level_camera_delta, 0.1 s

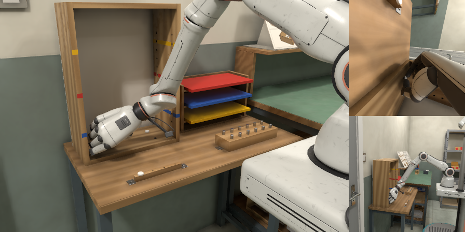R -255 456 911, -59 64 50, -59 7 -80, 0, tips 24 51 155, 26 82 157, 9 62 100, -14 58 89, -30 57 81. Base. Camera 480, 0 35 94, 100 0 0

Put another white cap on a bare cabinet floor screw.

R500497501t501503499i500497499m500500500r500500500l500500500
